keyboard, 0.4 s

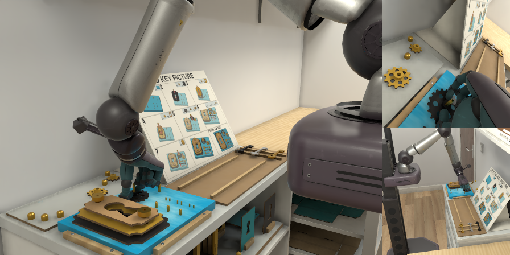R -126 327 762, -11 99 6, 37 -2 93, 10, tips 18 29 106, 19 63 108, 6 45 63, -10 43 56, -22 42 51. Base. Camera 346, 0 22 98, 100 0 0

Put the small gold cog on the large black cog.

> a4 r35 s3 z2 thumb -1 0 -1 index -1 4 0 middle 0 -1 7 ring 0 -1 4 little -1 0 2
